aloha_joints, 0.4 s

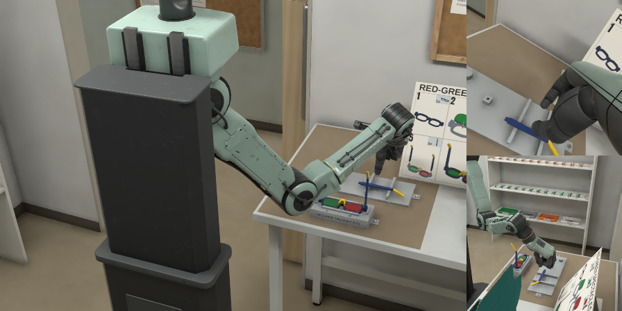R joints 39 30 84 27 -88 -28, 642 -306 93, 0 15 -99, 100 -4 0, 14, tips 19 33 149, 20 80 150, 8 53 89, -14 48 79. Torso joints 676. Base. Camera -936 -525 1078, 78 35 -52, 38 -92 -4
[0.682, 0.530, 1.475, 0.476, -1.535, -0.496, 0.12, 0.019, 0.033, 0.149, 0.020, 0.080, 0.150, 0.008, 0.053, 0.089, -0.014, 0.048, 0.079, 0.676, 0.000, 0.000, 0.000]

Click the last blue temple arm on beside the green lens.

[0.767, 0.581, 1.238, 0.685, -1.508, -0.526, 0.12, 0.019, 0.033, 0.149, 0.020, 0.080, 0.149, 0.008, 0.053, 0.090, -0.014, 0.049, 0.079, 0.676, 0.000, 0.000, 0.000]
